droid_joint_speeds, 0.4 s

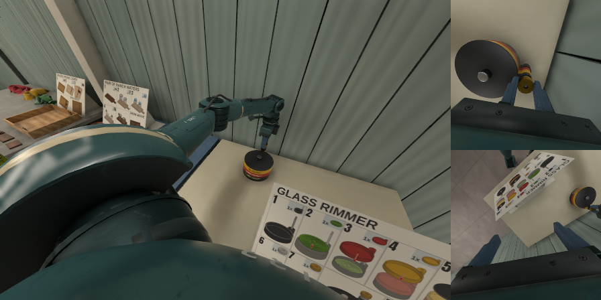R joints 141 7 -124 62 -35 97 -138, 478 -61 1342, 0 0 -100, 0 100 0, 110. L joints 79 34 -88 40 86 -81 -64, 607 381 953, -1 2 -100, 94 34 0, 30. Torso joints 486. Base. Head 50 41. Camera 83 64 1422, 49 57 -66, 76 -65 0

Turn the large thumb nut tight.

[0.00, 0.00, 0.00, 0.00, 0.00, 0.01, 0.00, 0.00, 0.04, 0.03, -0.09, 0.04, 0.08, 0.04, -1.63, 0.63, -0.002, 0.000, 0.000, 0.000, 0.00, 0.00]
